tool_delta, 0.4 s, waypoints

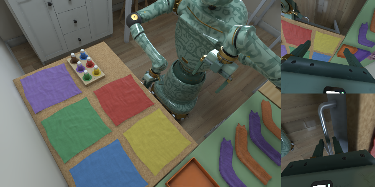R 131 929 614, -29 93 -24, -72 -38 -58, 30. L 337 552 420, -16 98 -14, 68 0 -74, 110. Base. Camera 1636, 9 85 52, 99 -11 0

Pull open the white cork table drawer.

R500499500500500500492 L500500500 B500500500
